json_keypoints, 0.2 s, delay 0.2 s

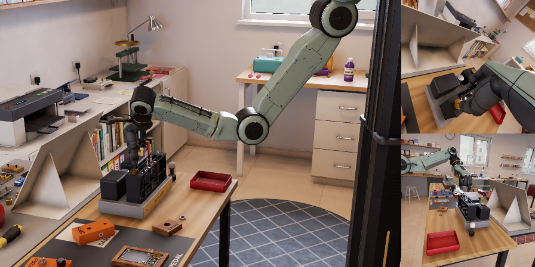R 697 -17 204, 1 0 -100, 32 -95 1, 24, tips 19 27 149, 20 89 152, 8 53 90, -13 48 79. Base. Camera 382 1571 839, 5 -94 -32, -100 -6 0
{"arm": {"points": [695.6, -16.7, 324.2, 689.7, 3.8, 204.0, 703.6, -38.0, 204.3], "thumb": [19.3, 27.3, 148.5], "index": [19.8, 88.5, 151.6], "middle": [7.8, 52.5, 89.5], "ring": [-13.4, 48.4, 79.4]}, "base": [0.0, 0.0, 0.000]}

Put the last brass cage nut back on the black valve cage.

{"arm": {"points": [702.3, -48.9, 323.9, 690.2, -31.0, 203.9, 715.7, -67.0, 204.0], "thumb": [19.3, 27.7, 148.5], "index": [19.7, 88.9, 151.9], "middle": [7.7, 52.5, 89.6], "ring": [-13.4, 48.6, 78.6]}, "base": [-0.2, 0.0, 0.000]}
